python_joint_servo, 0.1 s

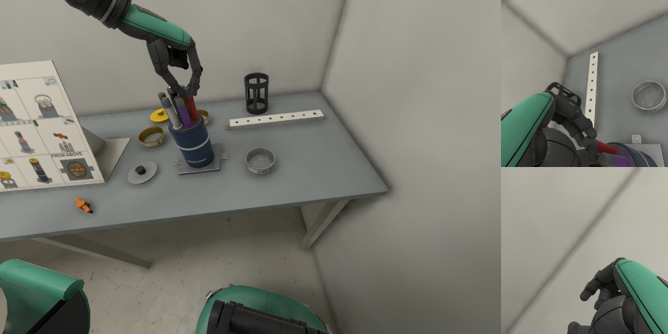R joints 146 4 -30 58 30 -111 25, 481 -95 686, 58 0 -82, 82 -1 58, 17, tips 15 24 124, 15 70 126, 6 43 74, -10 40 66, -22 39 60. L joints 118 74 -79 114 102 -75 -1, 496 235 219, 2 5 -100, -74 68 2, 6, tips 15 -36 124, 24 -57 125, 5 -56 125, -10 -43 56, -22 -42 51. Torso joints 156. Base. Head 13 38. Camera 187 19 388, 60 18 -78, 22 -97 -5
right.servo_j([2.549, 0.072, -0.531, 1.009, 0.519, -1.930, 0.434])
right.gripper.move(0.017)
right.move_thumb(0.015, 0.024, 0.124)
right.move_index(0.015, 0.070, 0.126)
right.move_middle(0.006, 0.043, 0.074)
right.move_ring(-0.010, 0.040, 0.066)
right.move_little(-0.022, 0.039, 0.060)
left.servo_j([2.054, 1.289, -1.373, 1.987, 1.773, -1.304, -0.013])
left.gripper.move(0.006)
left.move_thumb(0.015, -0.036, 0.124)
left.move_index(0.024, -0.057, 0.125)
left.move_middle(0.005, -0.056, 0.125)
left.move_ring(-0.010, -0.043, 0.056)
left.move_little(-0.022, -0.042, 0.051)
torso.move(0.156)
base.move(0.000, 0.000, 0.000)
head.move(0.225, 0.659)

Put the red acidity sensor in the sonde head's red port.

right.gripper.move(0.018)
right.move_index(0.015, 0.070, 0.125)
right.move_little(-0.021, 0.039, 0.060)
left.servo_j([2.043, 1.297, -1.376, 1.999, 1.766, -1.291, -0.013])
left.gripper.move(0.000)
left.move_thumb(0.017, -0.051, 0.119)
left.move_index(0.022, -0.049, 0.122)
left.move_middle(0.005, -0.048, 0.122)
left.move_ring(-0.010, -0.042, 0.056)
left.move_little(-0.021, -0.041, 0.051)
